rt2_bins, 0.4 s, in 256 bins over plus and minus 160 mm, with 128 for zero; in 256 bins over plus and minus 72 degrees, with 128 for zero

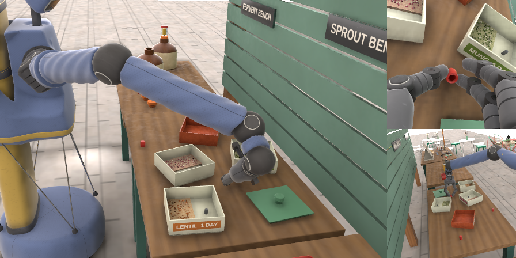R 713 -820 37, 10 75 -65, 94 13 30, 15, tips 0 -16 176, 15 26 178, -15 17 180. Base. Camera 290 -1808 706, 23 87 -43, 97 -24 4

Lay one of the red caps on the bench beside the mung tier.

0 128 128 122 128 128 128 254 128 128 128 128 128 128 128 128 128 128 128 128
